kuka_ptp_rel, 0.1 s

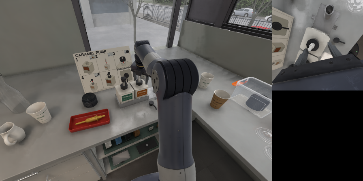R joints -1 36 56 -2 79 37, 621 3 161, 16 -3 -99, -57 -82 -7, 70. Torso joints 454. Base. Head -10 40. Camera 25 139 590, 75 -13 -64, -17 -98 0

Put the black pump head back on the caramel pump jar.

PTP_REL {A1 1.00, A2 -3.50, A3 5.65, A4 0.31, A5 -5.03, A6 -4.34}
GRIP(66.8)
